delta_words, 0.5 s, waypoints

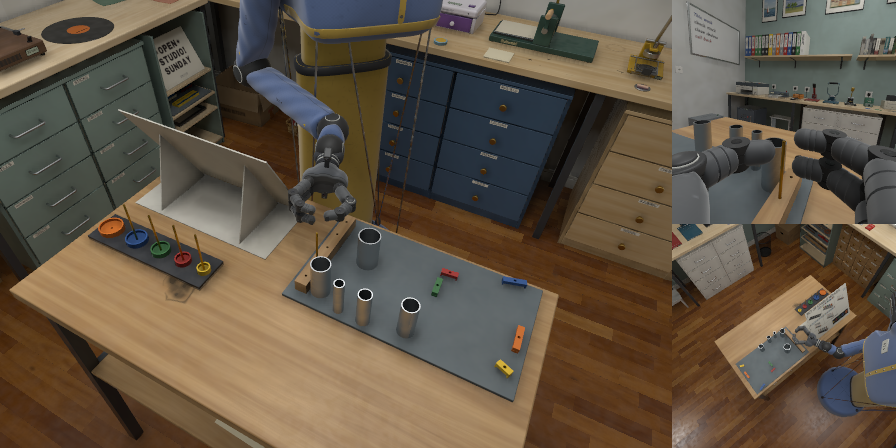R -19 713 756, -8 0 -100, -100 -1 8, 17, tips 0 -20 159, 15 19 160, -15 19 160. Base. Camera 853, 2 70 72, 100 -3 0

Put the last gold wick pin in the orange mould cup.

R left 2 down 29 near 4 tipright 1 close 1i500500500m500500500 B500500500
